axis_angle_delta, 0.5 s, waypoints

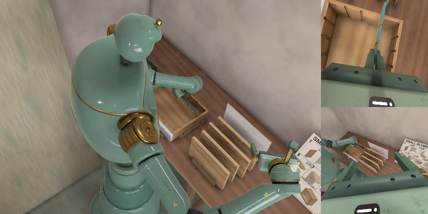R 458 -334 570, 28 79 -55, 94 -34 -1, 110. L 316 335 86, -25 48 -84, 88 47 0, 5. Base. Camera -49 -840 1566, 14 59 -80, 98 -18 4

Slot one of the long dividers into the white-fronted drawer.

right position: 0.0 0.0 0.0; rotation: -0.62 -0.75 -0.21 0.1
left position: 0.1 0.0 -1.5; rotation: -0.87 -0.49 0.03 0.6; gripper: 0.0
base: 0.0 0.0 0.0
